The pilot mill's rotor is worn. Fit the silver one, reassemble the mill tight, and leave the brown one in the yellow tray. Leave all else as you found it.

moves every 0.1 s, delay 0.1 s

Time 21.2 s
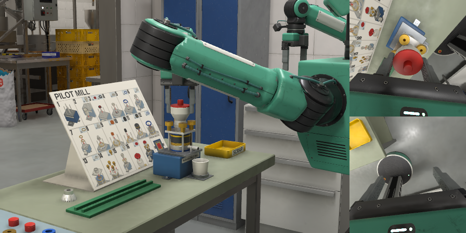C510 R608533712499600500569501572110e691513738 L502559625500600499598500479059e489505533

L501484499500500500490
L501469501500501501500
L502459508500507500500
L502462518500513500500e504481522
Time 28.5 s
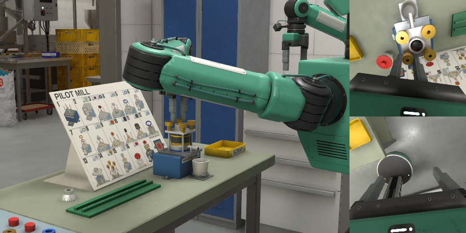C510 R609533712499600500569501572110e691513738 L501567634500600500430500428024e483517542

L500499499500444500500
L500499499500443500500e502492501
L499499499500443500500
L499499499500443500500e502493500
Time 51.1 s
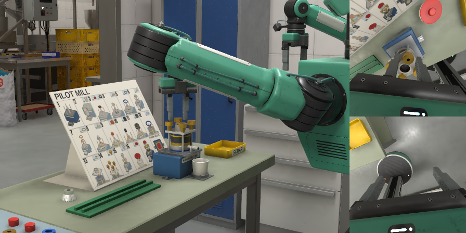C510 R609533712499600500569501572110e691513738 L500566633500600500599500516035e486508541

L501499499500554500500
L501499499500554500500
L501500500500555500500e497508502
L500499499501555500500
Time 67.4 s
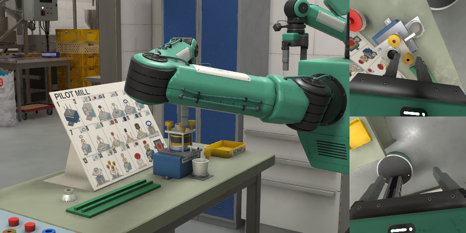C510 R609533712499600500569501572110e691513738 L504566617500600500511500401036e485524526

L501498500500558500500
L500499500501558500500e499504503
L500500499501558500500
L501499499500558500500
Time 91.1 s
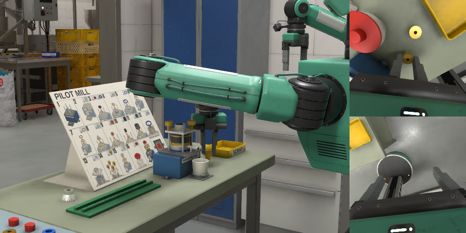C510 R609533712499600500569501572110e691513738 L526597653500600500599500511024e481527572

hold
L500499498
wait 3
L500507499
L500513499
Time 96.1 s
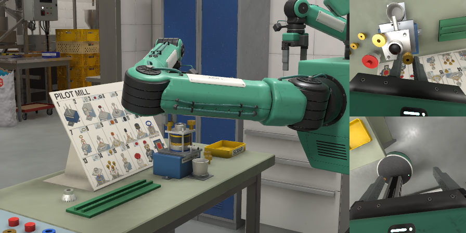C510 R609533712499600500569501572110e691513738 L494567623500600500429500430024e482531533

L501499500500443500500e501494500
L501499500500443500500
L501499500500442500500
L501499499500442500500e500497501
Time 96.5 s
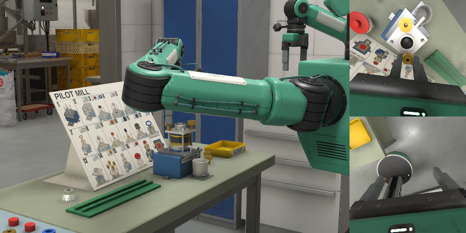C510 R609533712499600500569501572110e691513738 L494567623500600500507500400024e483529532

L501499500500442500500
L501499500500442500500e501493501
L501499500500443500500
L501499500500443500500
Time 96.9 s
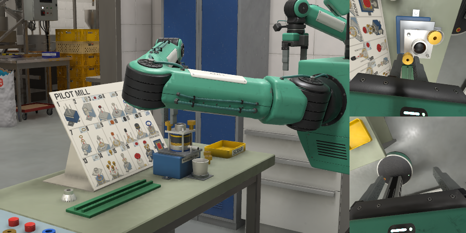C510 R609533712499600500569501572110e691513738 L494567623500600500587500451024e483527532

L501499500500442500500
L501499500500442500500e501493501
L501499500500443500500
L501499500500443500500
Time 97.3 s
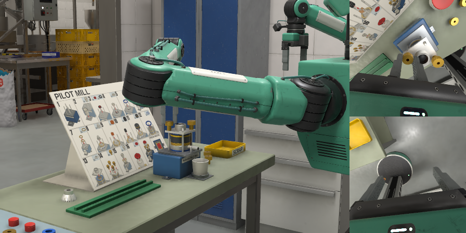C510 R608533712499600500569501572110e691513738 L494566623499600500597501525024e483525532

L501499500500442500500
L501499500500442500500e501493501
L501499500500442500500
L501499500500443500500
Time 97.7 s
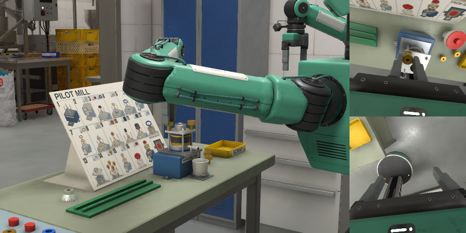C510 R608533712499600500569501572110e691513738 L494566623500600500544500590024e484523532

L501499500500443500500
L501499500500442500500e501494500
L501499500500442500500
L501499500500443500500
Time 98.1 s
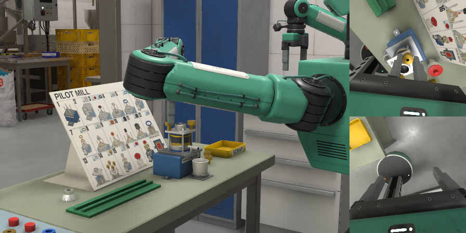C510 R608533712499600500569501572110e691513738 L494566623500600500459500591024e484521531

L501499500500447500500e501495500
L501499500500466500500
hold
hold
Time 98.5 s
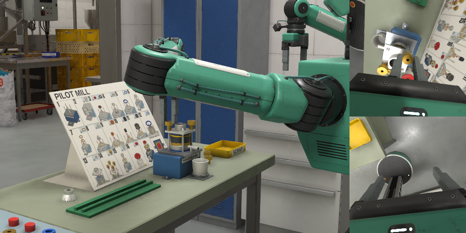C510 R609533712499600500569501572110e691513738 L494566623500600500409500542024e485519531

L501499500500500500500
hold
L501499500500504500512
L501499500500525500500
L500500499500547500500e499503501
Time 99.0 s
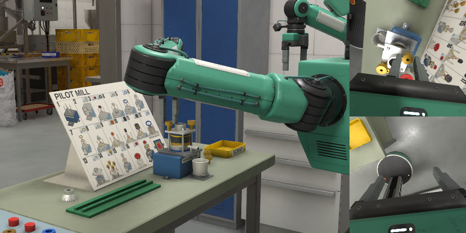C510 R609533712499600500569501572110e691513738 L494566624500600500409500542036e485519531

L500500498500556500500
L501499499500558500500
L501499499500559500500
L501499499500558500500e498505501
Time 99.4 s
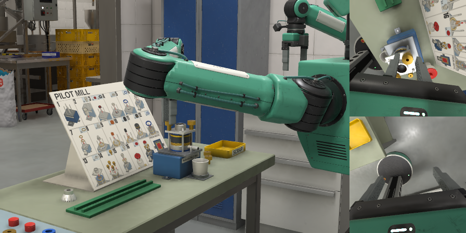C510 R609533712499600500569501572110e691513738 L494566624500600500465500594036e484522531

L501499499500558500500
L501499499500558500500e499503502
L501500499500558500500
L501499500500558500500
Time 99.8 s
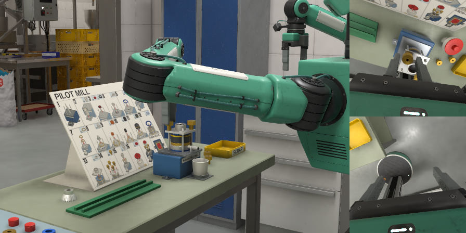C510 R609533712499600500569501572110e691513738 L494566623500600500550500587036e484524531

L501499500500558500500e499502502
L500499499500558500500
L501499499500559500500
L501499499500559500500
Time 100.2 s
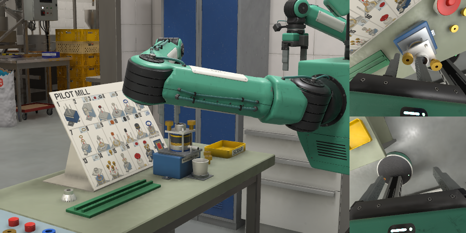C510 R609533712499600500569501572110e691513738 L494566623500600500599500517036e483525532

L500499499500558500500e499502503
L500499500500558500500
L501500500501558500500
L501500499501558500500e499505501
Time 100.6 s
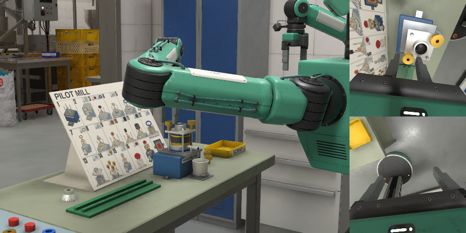C510 R609533712499600500569501572110e691513738 L493566624500600500575500434036e483527532

L501499499500558501500
L501499499500558501500
L501499499500558500500e499504501
L501499499500558500500
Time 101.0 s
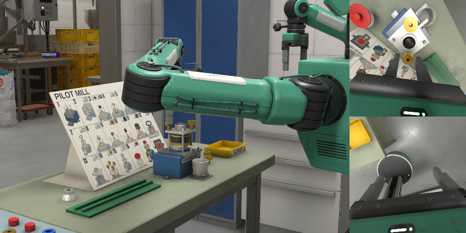C510 R609533712499600500569501572110e691513738 L494566624500600500498500400036e482530533

L501499500500558500500e499502502
L501499500500558500500
L501499499501558500500
L501500499501554500500e500503501
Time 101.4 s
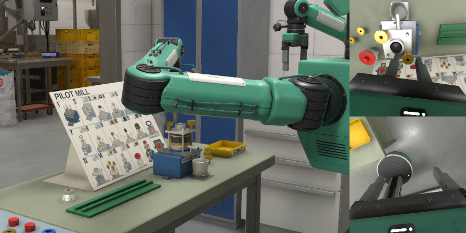C510 R609533712499600500569501572110e691513738 L494566624500600500422500438036e482531533

L500499499500534500500
L500498499500512500500
L501499499500502500500
hold
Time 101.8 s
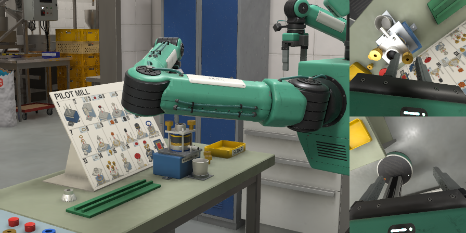C510 R609533712499600500569501572110e691513738 L494566624500600500401500486036e482532533

L501500499500496500464
L501499500500475500500
L501499500500453500500
L500499500500444500500e500496501
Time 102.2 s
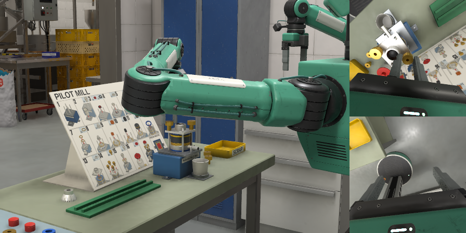C510 R609533712499600500569501572110e691513738 L494566623500600500404500471024e482532533

L500499500500442500500
L500499499500442500500
L500499499500442500500e501495500
L500499499500441500500
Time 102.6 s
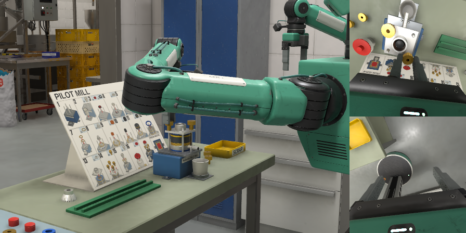C510 R609533712499600500569501572110e691513738 L494566623500600500460500408023e482531533

L500499499500441500500
L500499499499442500500e500495501
L500499499499442500500
L500499499499442500500
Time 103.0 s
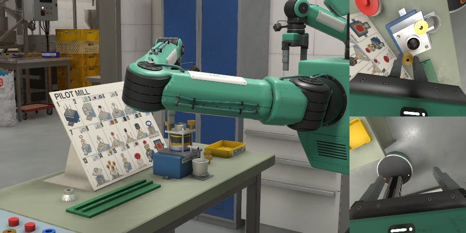C510 R609533712499600500569501572110e691513738 L494566623500600500545500411023e483529532

L500499499500442500500e501495501
L500499499500442500500
L500499499499441500500e501493501
L500499499499441500500
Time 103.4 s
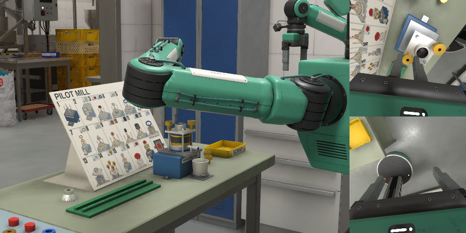C510 R609533712499600500569501572110e691513738 L494566623500600500598500478023e483527532

L500499499500442500500
L501499499500442500500e501494500
L501499499500442500500
L501499499500442500500
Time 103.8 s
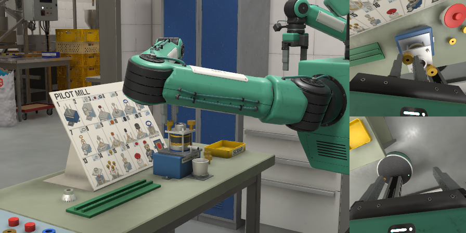C510 R609533712499600500569501572110e691513738 L494566623500600500579500561023e483524532

L501499499500442500500
L501499499500442500500e501494500
L501499499500442500500
L501499499500441500500
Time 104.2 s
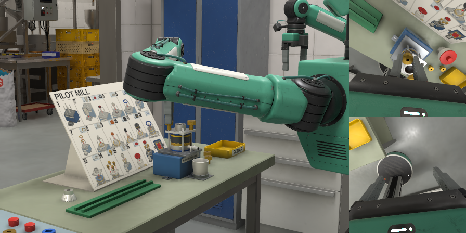C510 R608533712499600500569501572110e691513738 L494566623500600500503500600023e484523531

L501499499500441500500e501494501
L501499499500442500500
L501499499500446500500
L501499499500466500500
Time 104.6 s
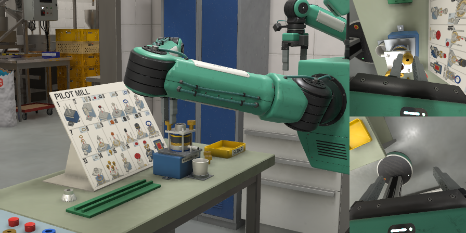C510 R609533712499600500569501572110e691513738 L494566623500600500425500566023e484520531

L501499500500488500500
hold
hold
L501499499500525500512e500499501
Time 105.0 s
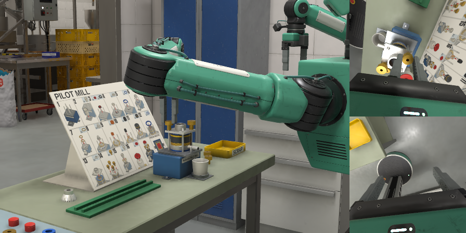C510 R609533712499600500569501572110e691513738 L494566623500600500409500541023e484520531

L501499499500549500500
L501499500500557500500
L500499499500558500500e498506502
L500500499500558500500
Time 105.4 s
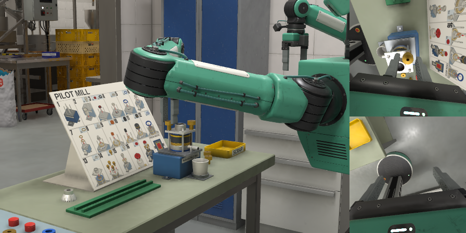C510 R609533712499600500569501572110e691513738 L494566624500600500446500584035e484521531

L501499499500558500500e499503502
L501499499500558500500
L501499500500559500500
L501500499500559500500e499503502
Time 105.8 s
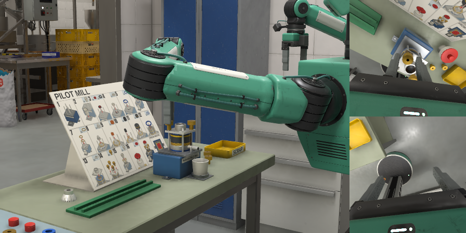C510 R609533712499600500569501572110e691513738 L494566623500600500530500595035e484523531

L501500499500558500500
L501499499500558500500
L501499499500558500500
L501499500500558500500e499502503
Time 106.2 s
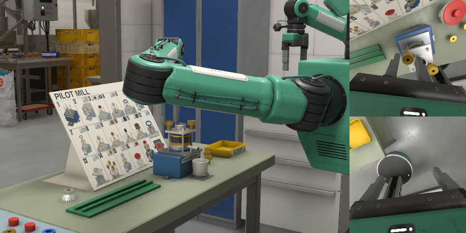C510 R609533712499600500569501572110e691513738 L494566623500600500593500537035e483525532

L500499499500558500500
L500499499500558500500
L501499499500558500500e499503502
L501499500501558500500
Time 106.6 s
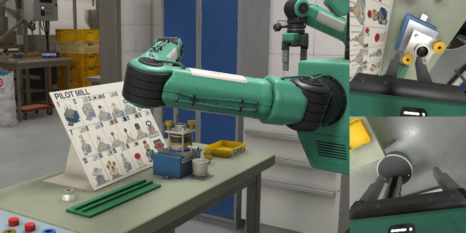C510 R609533712499600500569501572110e691513738 L494566623500600500588500453035e483527532

L501499500501558500500
L501500499500558501500
L501499499500558501500e499502502
L501499499500558500500
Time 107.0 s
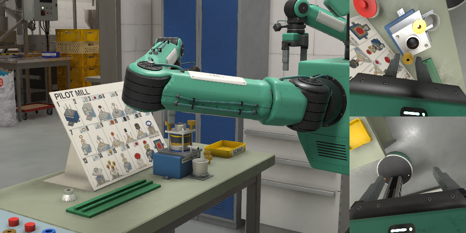C510 R609533712499600500569501572110e691513738 L494566623500600500520500402035e482529533

L501499499500559500500
L501500499500559500500e499503501
L501499500501558500500
L501499500501558500500
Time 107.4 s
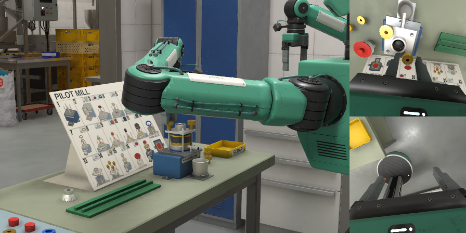C510 R609533712499600500569501572110e691513738 L494566623500600500436500423035e482531533

L500499499500554500500
L500499499500534500500
hold
hold
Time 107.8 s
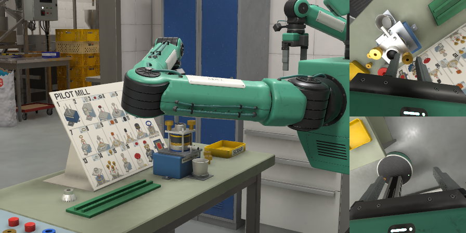C510 R609533712499600500569501572110e691513738 L494566623500600500401500484035e482533533

hold
L501499499500476500465e501494500
L501499499500451500500
L501499499500442500500
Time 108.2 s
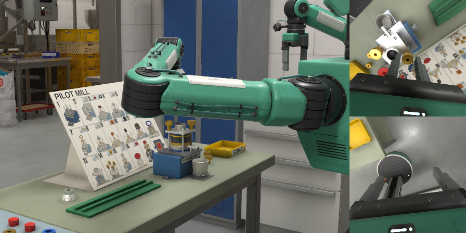C510 R609533712499600500569501572110e691513738 L494566623500600500404500472024e482532533

L501499499500442500500e500497501
L501499499499442500500
L501499499499442500500e500495501
L501499499500442500500
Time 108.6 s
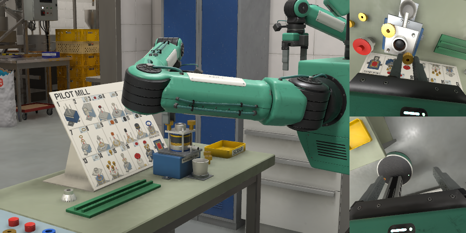C510 R609533712499600500569501572110e691513738 L494566623500600500460500408023e482530533

L501499499500442500500e501494501
L501499499500442500500
L501499499500441500500
L501499499499441500500e500495501
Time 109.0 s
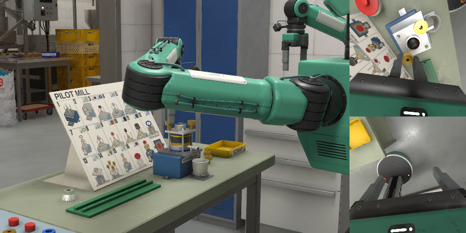C510 R609533712499600500569501572110e691513738 L494566623500600500545500411023e483528532

L501499499500442500500
L501499499500442500500
L501499499500442499500e501495501
L501499499500442499500
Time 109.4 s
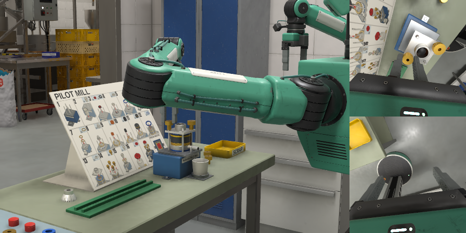C510 R609533712499600500569501572110e691513738 L494566623499600500598501478023e483527532

L501499499500442500500
L501499499500442500500e501494501
L501499499500441500500
L501499499500441499500
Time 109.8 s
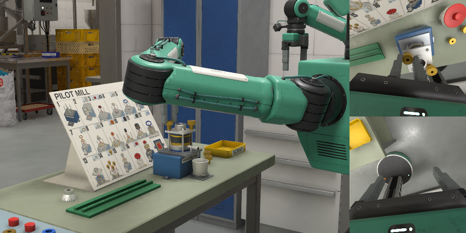C510 R609533712499600500569501572110e691513738 L494566623499600500579500561023e484524531

L501499499500442499500e501494501
L501499499500442500500
L501499499500442500500
L501499499500442500500
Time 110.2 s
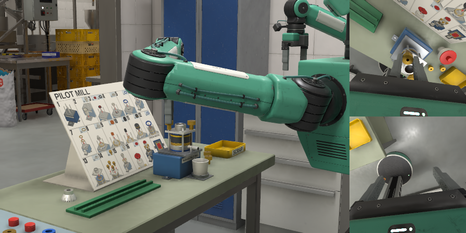C510 R609533712499600500569501572110e691513738 L494566623500600500503500600023e484522531

L501499499500442500500e501494501
L501499499500442500500
L501499499500446500500
L501499499500466500500
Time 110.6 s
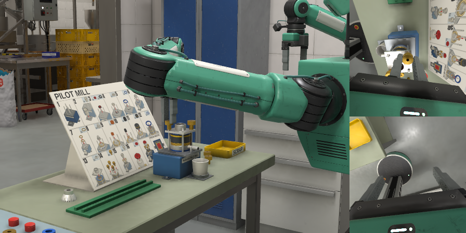C510 R609533712499600500569501572110e691513738 L494566623500600500425500566023e484520531

L501499499500488500500
L501499499500498500500
hold
L501499499500504500512
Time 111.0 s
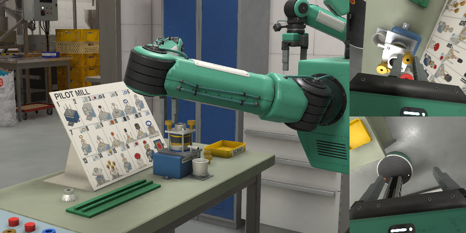C510 R609533712499600500569501572110e691513738 L494566623500600500409500541023e485520531

L501499499500524500500e500499502
L501499499500546500500
L500499499500556500500
L500500499500558500500e498506502
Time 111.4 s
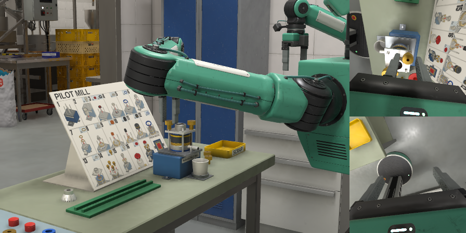C510 R609533712499600500569501572110e691513738 L494566623500600500429500570035e484520531

L501500500500558500500
L501499500500558500500e499502503
L501499499500559500500
L501499499500559500500
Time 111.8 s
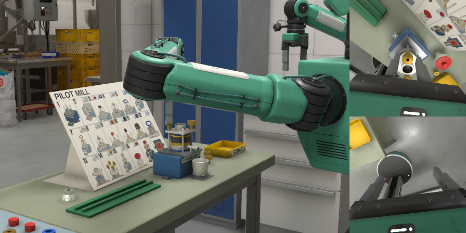C510 R609533712499600500569501572110e691513738 L494566623500600500508500600035e484522531

L501499499500558500500
L500499499500558500500e499502502
L501499499500558500500
L501499500501558500500
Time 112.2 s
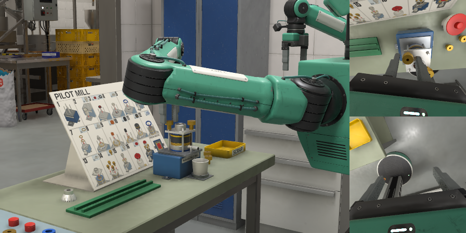C510 R608533712499600500569501572110e691513738 L494566623500600500582500557035e483525532

L501500500501558500500
L500500499500558500500e499503502
L501499499500558501500
L501498499500558501500
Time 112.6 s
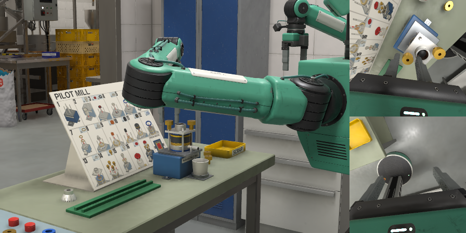C510 R608533712499600500569501572110e691513738 L494566623500600500596500473035e483527532

L501499499500558500500e499503502
L501499500500558500500
L501499500500558500500
L501499499500558500500e499503502
